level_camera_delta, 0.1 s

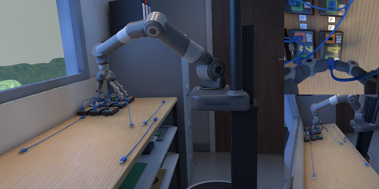R -227 279 1409, 5 100 -1, 95 -5 -29, 9, tips 0 -18 158, 30 108 170, 0 14 159, -30 103 173. Base. Camera 378, -2 19 98, 100 9 0

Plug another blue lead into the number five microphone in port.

R513489544500500499491t500524484i500501499m500464472r500496502 B500500500
